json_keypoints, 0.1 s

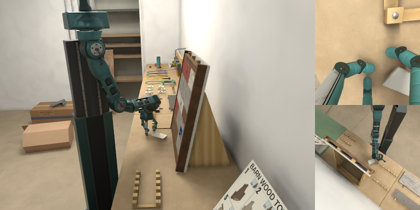R -26 342 872, 0 0 -100, 90 44 0, 50, tips 0 6 141, 40 23 152, -40 23 153. Base. Camera 1298 -307 1589, -82 46 -34, 49 87 -2
{"arm": {"points": [-25.5, 342.0, 991.7, -57.1, 327.1, 871.8, 5.5, 357.4, 871.7], "thumb": [0.0, 6.1, 140.7], "index": [40.4, 23.3, 152.4], "middle": [-40.3, 23.3, 152.7]}, "base": [0.0, 0.0, 0.000]}

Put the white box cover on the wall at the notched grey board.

{"arm": {"points": [-23.0, 342.4, 1000.6, -54.7, 327.5, 880.7, 8.0, 357.9, 880.6], "thumb": [0.0, 6.0, 140.8], "index": [40.4, 23.5, 152.3], "middle": [-40.3, 23.5, 152.6]}, "base": [-0.3, 0.0, 0.000]}
